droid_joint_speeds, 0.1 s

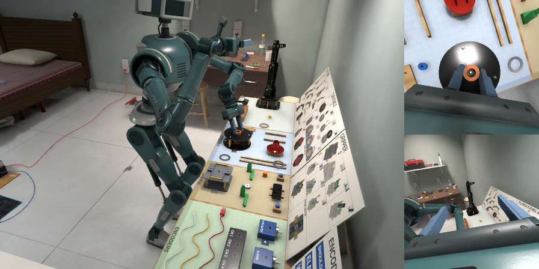R joints 54 48 -11 126 -72 58 -10, 381 -108 1293, 29 95 -7, 95 -29 9, 110. L joints 66 18 -90 109 -137 78 63, 415 -44 853, 38 -22 -90, -50 -86 0, 33. Torso joints 394. Base. Camera 602 -1325 1547, -24 84 -49, 96 29 2

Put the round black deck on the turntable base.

[0.00, 0.00, 0.00, 0.00, 0.00, 0.00, 0.00, 0.00, -0.03, 0.00, -0.02, -0.03, -0.03, -0.03, 0.00, 0.78, 0.000, 0.000, 0.000, 0.00]
